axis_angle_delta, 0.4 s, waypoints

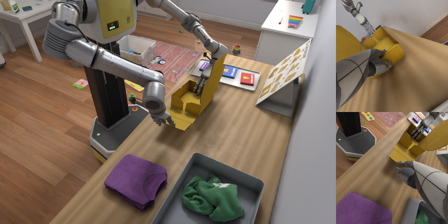R 659 -296 890, 8 -37 -93, -21 90 -37, 38, tips 30 105 101, 29 152 109, 5 166 110, -19 154 109. L 547 237 775, 2 -14 -99, -13 98 -14, 41, tips 26 -87 116, 35 -140 119, 6 -149 126, -23 -140 121. Base. Camera 1130 -756 1633, -48 55 -68, 75 66 0

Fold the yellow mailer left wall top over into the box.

right position: 0.0 0.0 0.0; rotation: -0.84 -0.50 -0.24 0.1; gripper: 3.8; thumb: 0.0 0.0 0.0; index: 0.0 0.3 -0.4; middle: -0.1 -0.1 0.0; ring: 0.0 0.3 -0.4
left position: 0.0 0.0 -0.2; rotation: 0.65 0.43 -0.63 0.4; gripper: 3.7; thumb: 0.0 -0.2 -0.1; index: 0.0 0.3 0.1; middle: 0.0 0.1 0.0; ring: 0.0 0.1 0.0
base: 0.0 0.0 0.0
